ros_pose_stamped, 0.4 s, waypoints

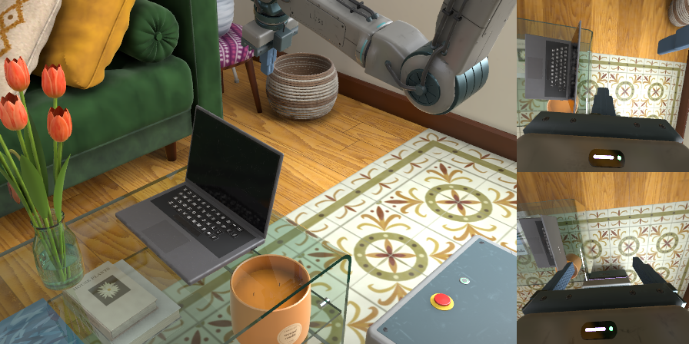R 703 -10 383, 0 0 -100, 0 -100 0, 110. L 621 130 344, 29 -18 -94, -3 -98 18, 0. Camera -168 885 798, 62 -57 -55, -68 -73 -2
right_pose: {position: {x: 0.7027, y: -0.0103, z: 0.3831}, orientation: {x: 1.000, y: 0.000, z: 0.000, w: 0.001}}
right_gripper: {position: 0.1100}
left_pose: {position: {x: 0.6205, y: 0.1305, z: 0.3443}, orientation: {x: 0.985, y: 0.000, z: 0.149, w: 0.092}}
left_gripper: {position: 0.0000}

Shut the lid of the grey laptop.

right_pose: {position: {x: 0.7027, y: -0.0104, z: 0.3331}, orientation: {x: 1.000, y: 0.000, z: -0.001, w: 0.001}}
left_pose: {position: {x: 0.6206, y: 0.1304, z: 0.2943}, orientation: {x: 0.985, y: 0.000, z: 0.149, w: 0.092}}
left_gripper: {position: 0.0003}
